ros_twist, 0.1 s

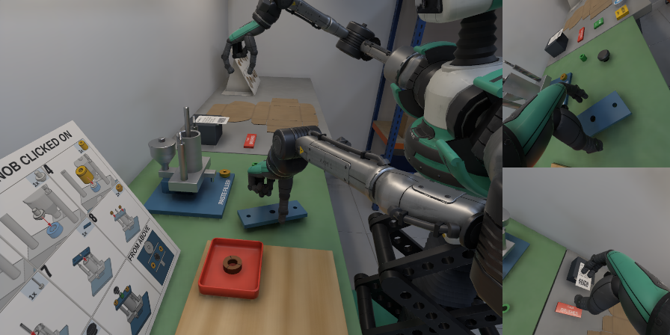R 590 -213 271, 0 0 -100, 100 -5 0, 42, tips 15 18 124, 24 75 125, 6 76 125, -10 40 66, -22 39 59. L 426 128 46, 2 -2 -100, -51 86 -3, 85, tips 15 3 124, 23 -97 125, 6 -97 125, -10 -40 66, -21 -39 60. Base. Camera 358 685 422, 19 -87 -46, -98 -22 2

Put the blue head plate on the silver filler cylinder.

right_twist: {linear: {x: 0.000, y: 0.000, z: 0.000}, angular: {x: 0.00, y: 0.00, z: 0.00}}
right_gripper: {position: 0.042}
right_thumb: {thumb_x: 0.000, thumb_y: 0.000, thumb_z: 0.000}
right_index: {index_x: 0.000, index_y: 0.000, index_z: 0.000}
right_middle: {middle_x: 0.000, middle_y: 0.000, middle_z: 0.000}
right_ring: {ring_x: 0.000, ring_y: 0.000, ring_z: 0.000}
right_little: {little_x: 0.000, little_y: 0.000, little_z: 0.000}
left_twist: {linear: {x: 0.000, y: 0.000, z: -0.053}, angular: {x: 0.00, y: 0.00, z: 0.00}}
left_gripper: {position: 0.078}
left_thumb: {thumb_x: -0.001, thumb_y: -0.051, thumb_z: 0.000}
left_index: {index_x: 0.000, index_y: 0.045, index_z: 0.000}
left_middle: {middle_x: 0.000, middle_y: 0.046, middle_z: 0.000}
left_ring: {ring_x: 0.000, ring_y: 0.000, ring_z: 0.000}
left_little: {little_x: 0.000, little_y: 0.000, little_z: 0.000}
cmd_vel: {linear: {x: 0.000, y: 0.000}, angular: {z: 0.00}}
